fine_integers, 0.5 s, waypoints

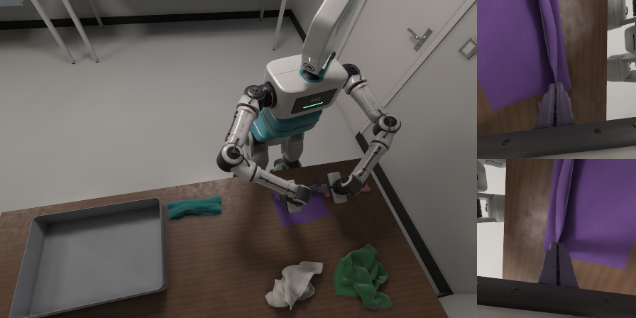R 400 -212 841, -33 5 -94, 93 -14 -33, 2. L 431 -5 841, -34 5 -94, -93 14 34, 2. Base. Camera 688 -613 1888, -46 24 -86, 37 93 6
39976,-21162,84105,-21713,-18730,3183,191,43114,-511,84073,18859,-21872,-3812,193,0,0,0

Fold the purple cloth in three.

41318,-21411,82084,-21420,-18483,3554,0,44426,-687,82008,18676,-21660,-4162,99,-4,0,1
